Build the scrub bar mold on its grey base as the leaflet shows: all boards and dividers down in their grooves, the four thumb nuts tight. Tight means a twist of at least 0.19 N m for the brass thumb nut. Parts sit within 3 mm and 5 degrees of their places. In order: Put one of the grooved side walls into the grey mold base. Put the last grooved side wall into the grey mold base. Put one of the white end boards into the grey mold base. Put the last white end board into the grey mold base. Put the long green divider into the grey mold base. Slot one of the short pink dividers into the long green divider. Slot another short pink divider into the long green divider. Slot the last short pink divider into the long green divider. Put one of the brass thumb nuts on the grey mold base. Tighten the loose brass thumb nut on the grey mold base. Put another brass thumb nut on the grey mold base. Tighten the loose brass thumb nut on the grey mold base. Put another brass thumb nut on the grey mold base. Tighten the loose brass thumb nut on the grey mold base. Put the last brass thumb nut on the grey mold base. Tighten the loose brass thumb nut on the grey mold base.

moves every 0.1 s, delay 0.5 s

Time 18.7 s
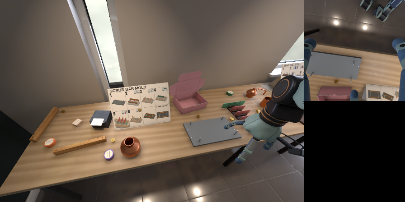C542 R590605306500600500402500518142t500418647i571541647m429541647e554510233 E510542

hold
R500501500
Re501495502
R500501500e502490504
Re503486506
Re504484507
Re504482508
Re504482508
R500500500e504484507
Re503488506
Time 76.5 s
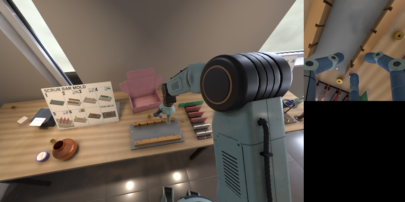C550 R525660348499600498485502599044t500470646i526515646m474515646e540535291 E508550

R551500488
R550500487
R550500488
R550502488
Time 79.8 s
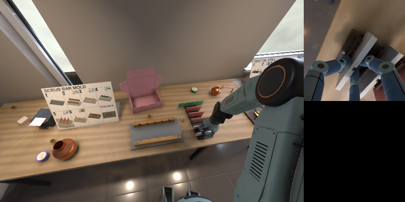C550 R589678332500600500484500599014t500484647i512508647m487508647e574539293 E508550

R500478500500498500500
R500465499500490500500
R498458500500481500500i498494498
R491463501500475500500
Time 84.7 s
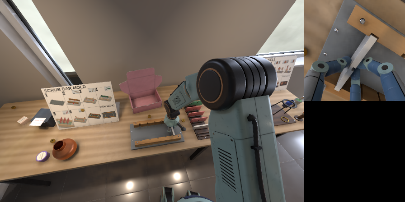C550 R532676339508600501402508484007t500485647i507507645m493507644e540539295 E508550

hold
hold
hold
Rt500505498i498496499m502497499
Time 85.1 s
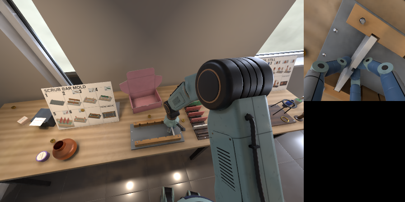C550 R532677339508600501402508484007t500485647i507507644m493507644e540539296 E508550

Rt500502500i499499500m501499500
Rt500499500i501501500m499501500
Rt500497500i503502500m497502500
Rt500495499i506503500m495502500
Rt500487499i515506501m486506501
Rt500490500m487505502
Rt500495500i509503501
Ri504501501
Rm498500501
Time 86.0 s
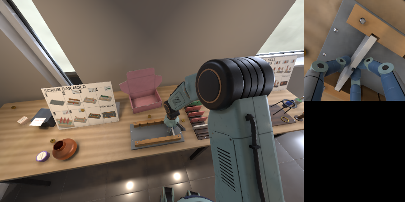C550 R532677339508600501402508484010t500483647i508508645m492508644e540539296 E508550

hold
Rm499500500
hold
Ri501500500
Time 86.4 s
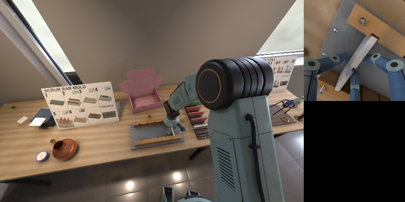C550 R532677339508600501402508484036t500472647i522513646m479513646e540539296 E508550

hold
R500498500
R500489500
R501479500500503500500t500497500i503502500m497502500
R503469500500514501500
R508465501500524501500i502501500
R524474502500529501500
R539486504500531502500
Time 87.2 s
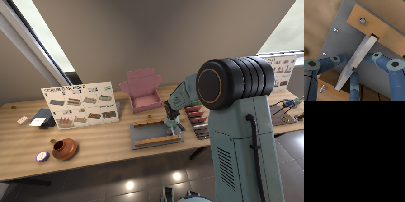C550 R532676339508600501402508483038t500473646i524514646m477513646e540539295 E508550

R546495505500531502500
R548499505500531501500
R548500505500531501500
R547500505501531501500
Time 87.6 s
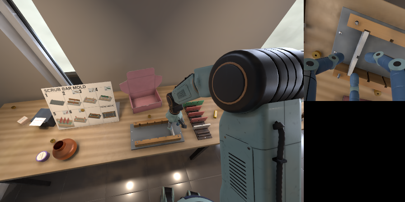C550 R535663340507600499401507509044t500470646i526515646m474515646e543532289 E508550

R547500505501531500500
R548500505502531500500
R547503505502531500500
R542507504501530500500
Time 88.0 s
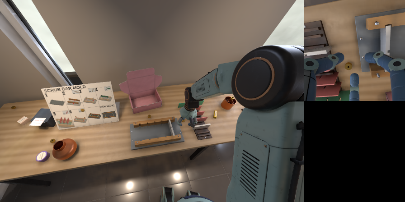C550 R556660342503600497416504554044t500470646i526515646m474515646e553530288 E508550

R528513503501527500500
R514515502502520499500
R504510501501511499500
hold
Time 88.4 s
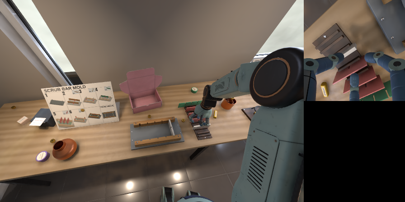C550 R576660344500600498451502587044t500470646i526515646m474515646e563532288 E508550

R500500500
hold
R500502500
R499508499500499500500
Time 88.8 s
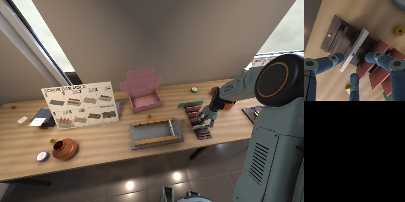C550 R587666345500600500485500599044t500470646i526515646m474515646e570536291 E508550

R499515499500498500500
R500519500
R500521501
R500519500
R500515500
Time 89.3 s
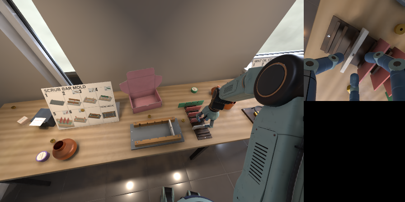C550 R587666345500600500486500599044t500470646i526515646m474515646e570537292 E508550

R500508500
R500503500
hold
Rt500507500i494497500m506496500
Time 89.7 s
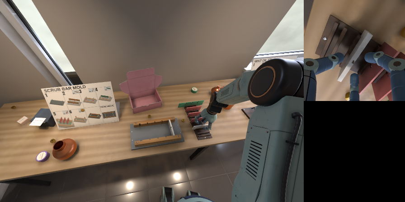C550 R587674345500600499484500599044t500470646i526515646m474515646e571541296 E508550

Rt500512500i490494500m510494500
Rt500512500i490494500m510494500
Rt500512500i490494500m510494500
Rt500503500i493495499m506496499
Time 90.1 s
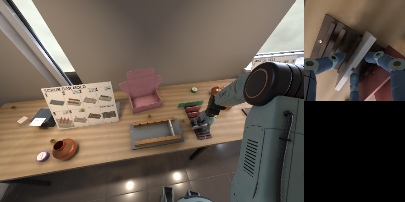C550 R587679345500600500484500599044t500470646i526515646m474515646e572544298 E508550

Rt500502498i495496497m505496497
Rt500505497i493493495m507493495
Rt500505497m506494495
Rt500506498i494494497m505496498
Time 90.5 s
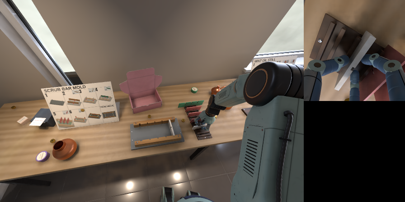C550 R587678345500600500484500599025t500482647i518512647m482512647e572544298 E508550

Rt500506498i496497498
hold
hold
R500498500t500506497
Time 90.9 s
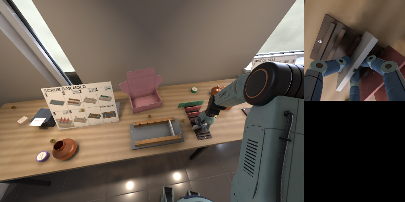C550 R587679345500600500484500599013t500484646i512508645m488508645e572544298 E508550

R500489500
R500478500
R500466500500505500500
R497458499500512500500
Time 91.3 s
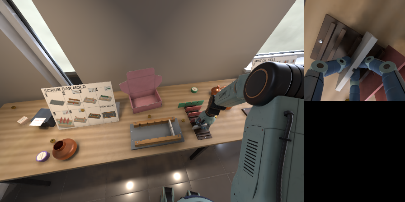C550 R587679345500600500484500599011t500485646i510507644m490507645e572544298 E508550

R485459497500519500500i499496499m502496498
R471469496500522500500
R460481495500520500500
R454490494500517500500
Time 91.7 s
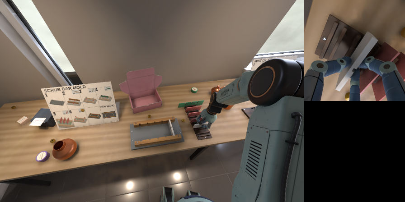C550 R587672345500600500485500599011t500485646i510508644m490507645e571541295 E508550

R451497493500516500500
R452500493500516501500
R451500493500517501500
R452500494500517500500
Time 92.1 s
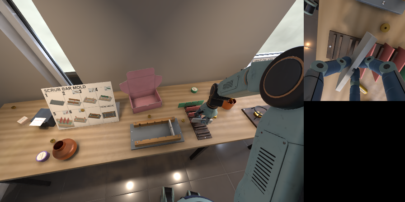C550 R578656344500600501514499599011t500485646i510507644m490507644e566530286 E508550

R452500494500516500500
R451500493501516501500t500506497m501495499
R451500493501517501500
R451500493500517500500
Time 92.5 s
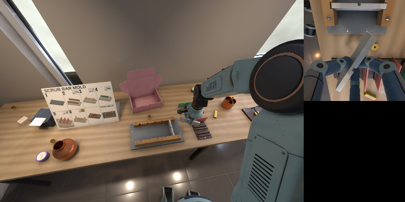C550 R557655341501600501538499592010t500485646i510507644m490507644e556526283 E508550

R452500493500517500500
R451500494500517501500
R451500494500517501500
R452500493500517500500
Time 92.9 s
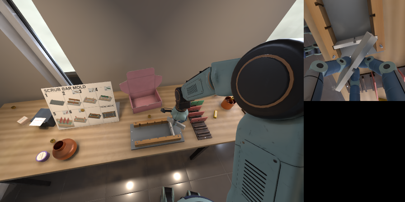C550 R535655338501600501560498580010t500485646i510507644m490507644e547525281 E508550

R451500493500517500500
R451501493501517500500
R454508494501518501500t500507497i500496499
R460516495500518501500
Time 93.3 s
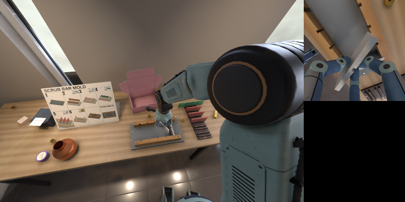C550 R513655335502600501578498562010t500485646i510507644m490506645e538526281 E508550

R475521497500516500500
R488522498500512500500
R497513499500506501500
hold
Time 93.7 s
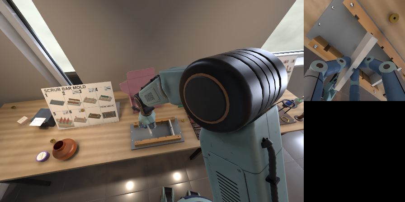C550 R492655332503600501592497539010t500485646i510507644m490506645e527529281 E508550

R500500500
R500500500
hold
R501502500499501502500
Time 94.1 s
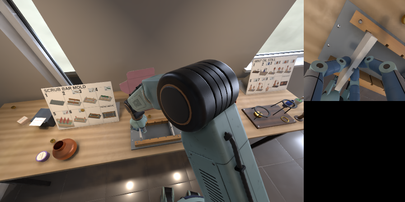C550 R482664330503600500598497519010t500485646i510507644m490506645e519536285 E508550

R501505500499501504500
R501506500499501504500i501496500m500495499
R500505500499501503500
R500505501
R500505501
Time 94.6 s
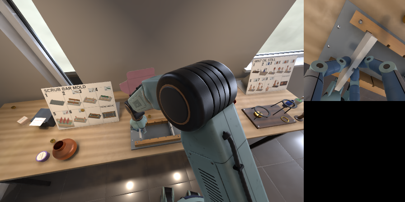C550 R482664330503600500598497519010t500485646i510507644m490506645e518537285 E508550

R500506500
R500506499
R500505500
R499505500
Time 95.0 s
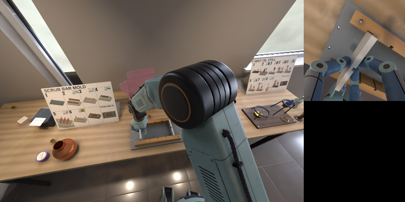C550 R482667330497600499599503517011t500485646i511507645m490506645e519537287 E508550

R499505500
R499505500
R500505500
R500505500
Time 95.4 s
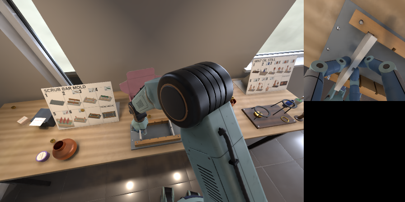C550 R482669330497600498599503517011t500484646i511507645m490506645e519539288 E508550

R500505500
R499505500
R499505500
R499505500
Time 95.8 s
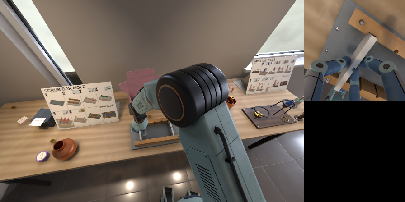C550 R482671330497600499599503517011t500485646i511507645m490506645e518540289 E508550

R500505500
R500505500
R499505500
R499505500
